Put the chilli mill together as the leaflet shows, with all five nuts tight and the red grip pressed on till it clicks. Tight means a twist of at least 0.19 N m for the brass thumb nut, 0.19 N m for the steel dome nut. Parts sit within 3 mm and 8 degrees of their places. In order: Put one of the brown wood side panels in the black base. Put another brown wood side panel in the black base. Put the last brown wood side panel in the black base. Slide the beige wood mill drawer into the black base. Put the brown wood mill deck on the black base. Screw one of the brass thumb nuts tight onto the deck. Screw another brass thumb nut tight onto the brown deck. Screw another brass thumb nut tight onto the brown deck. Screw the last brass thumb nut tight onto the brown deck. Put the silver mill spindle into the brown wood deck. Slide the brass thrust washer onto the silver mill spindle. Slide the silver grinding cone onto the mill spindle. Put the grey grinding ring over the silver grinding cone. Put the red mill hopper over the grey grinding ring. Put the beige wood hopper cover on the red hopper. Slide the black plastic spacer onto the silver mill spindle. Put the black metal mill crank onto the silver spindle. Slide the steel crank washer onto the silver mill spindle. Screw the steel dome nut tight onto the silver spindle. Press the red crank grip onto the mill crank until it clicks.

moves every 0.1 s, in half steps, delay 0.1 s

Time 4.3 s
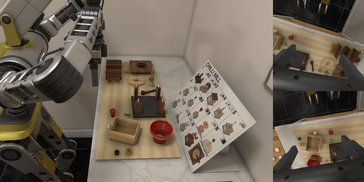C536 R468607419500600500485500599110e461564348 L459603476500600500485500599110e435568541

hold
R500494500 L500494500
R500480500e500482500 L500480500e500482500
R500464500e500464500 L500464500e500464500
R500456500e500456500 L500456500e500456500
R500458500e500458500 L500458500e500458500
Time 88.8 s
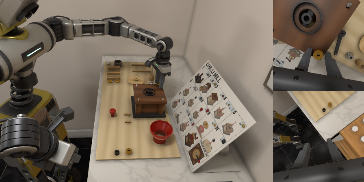C536 R461623342518587547594500465042e381582304 L538648472500600500455500589033e479591515

L499500498500396500500e502494499
L500500500500396500500
L500498500500396500500
L501500502500396500500
L501500502500396500500
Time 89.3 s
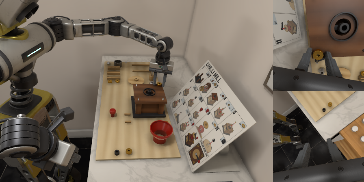C536 R461623342518586547594500465042e381582304 L537648472500600500401500511033e479591515

L500500500500396500500
L500500500498396501500
L500500500498396501500
L500500500501396502500
L499500498501396502500
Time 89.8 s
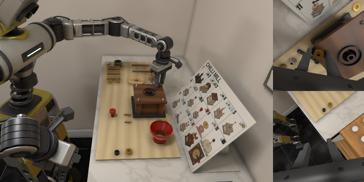C536 R461623342518587547594500465042e381582304 L538648472500600499436499423033e479591515

L499500498500396500500e502496499
L500500500500394500500
L501500502500394500500
L501500502500396500500
L500500500500396500500
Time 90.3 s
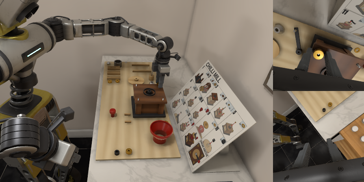C536 R461623342518587547594500465042e381582304 L538648472500600499530499405033e479591515

L499500498500396500500
L500500500501396502500
L500502500501396502500
L500502500500396500500e502492499
L500500500500402500500
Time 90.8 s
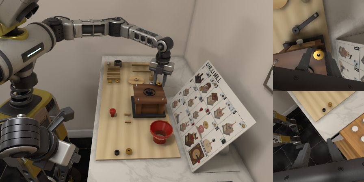C536 R462623342518587547594500465042e381582304 L538648472500600500596500473033e480592515

L500498500500440500500
L500500500500480500500
L500500500
hold
L500500500500500500478
hold
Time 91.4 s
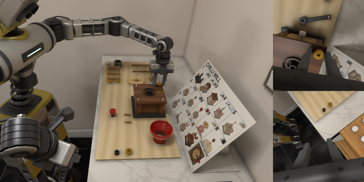C536 R461623342518586547594500465042e381583304 L538648472500600500600500509033e480591515

hold
hold
L500500500500508500500
L500500500500546500500
L500500500500588500500
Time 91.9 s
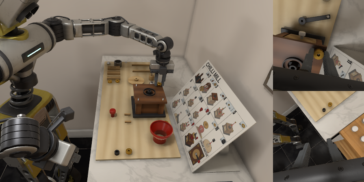C536 R461623342518587547594500465042e381583304 L538648472500600500600500507024e480591515

L500500500500606500500
L500500500500610500500
L500500500500610500500
L500500500500610500500
L500500500500610500500
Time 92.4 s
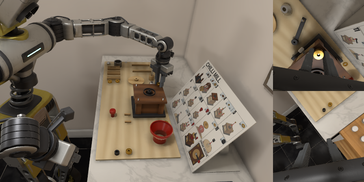C536 R461623342518587547594500465042e381583304 L538648472500600500556500417024e480591515

L500500500499610498500
L500500500499610498500
L500500500500610500500
L500500500500610500500
L500500500500610500500
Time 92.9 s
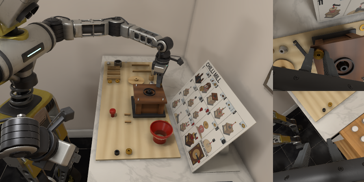C536 R461623342518587547594500465042e381583304 L538648472500600500456500410024e479591515

L500500500500610500500
L499500498500610500500
L499500498500610500500
L499498498500610500500e500490500
L499498498499610498500
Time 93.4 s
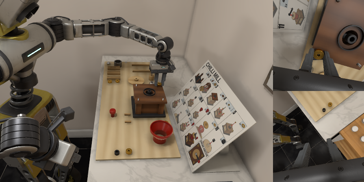C536 R462623342518587547594500465042e381583304 L538648472500600500402500482024e480592515

L499498498499610498500
L499498498500610500500
L499498498500610500500
L499498498500610500500
L499498498500610500500
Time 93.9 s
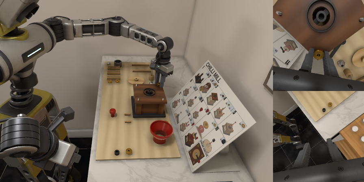C536 R462623342518587547594500465042e381583304 L538648472500600500435500576024e480591515

L499498498500610500500
L497498499500602500500
L497498499500564500500
hold
L497498499500504500500
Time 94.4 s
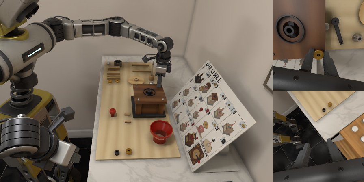C536 R462623342518587547594500465042e381583304 L538648472500600500520500598024e480591515

hold
hold
L497498499500498500510
hold
hold
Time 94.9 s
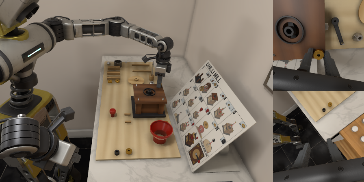C536 R462623342518587547594500465042e381583304 L538648472500600500521500598034e480591515

hold
L503500501500492500500
L501500502500454500500
L500500500500412500500
L500500500500394500500
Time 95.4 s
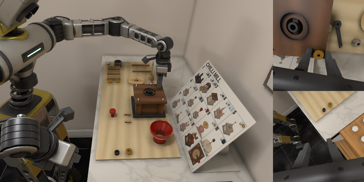C536 R461623342518586547594500465042e381583304 L538648472500600500496500600034e480591515

L500500500500390500500
L500500500500390500500e502492499
L500500500498390501500
L500500500498390501500
L500502500500390500500
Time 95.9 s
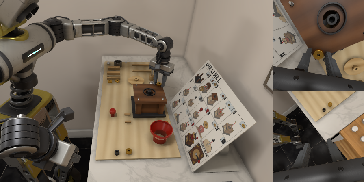C536 R461623342518586547594500465042e381583304 L538648472500600499412500547034e480590515

L500500500500390500500
L500500500500390500500
L500500500500390500500
L500500500500392500500
L500500500500392500500
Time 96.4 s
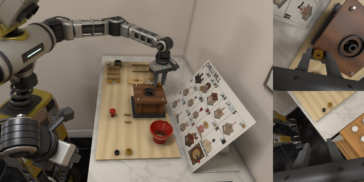C536 R461623342518587547594500465042e381583304 L538648472500600499410500456034e479591515

L500500500500390500500
L500500500498390501500
L500500500498390501500
L500500500501390502500
L500500500501390502500
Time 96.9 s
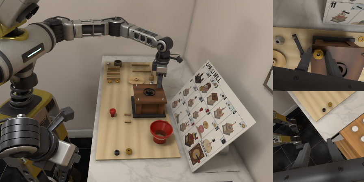C536 R461623342518587547594500465042e381583304 L538648472500600499502499400034e479592515

L500500500500390500500e502492499
L500500500500390500500
L500498500500390500500
L500500500500390500500
L500500500500390500500
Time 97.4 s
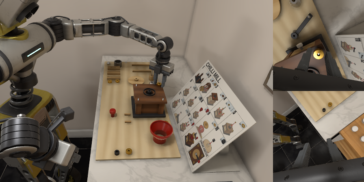C536 R461623342518587547594500465042e381582304 L538648472500600499588500452034e480591515

L500500500500398500500
L500500500498438501500
L500500500498478501500
hold
hold
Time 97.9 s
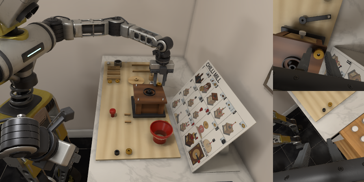C536 R461623342518587547594500465042e381583304 L538648472500600499600500510034e479591515

L500500500501502502478
hold
L500500500500500500500
hold
L500500500500508500500
L500500500500546500500
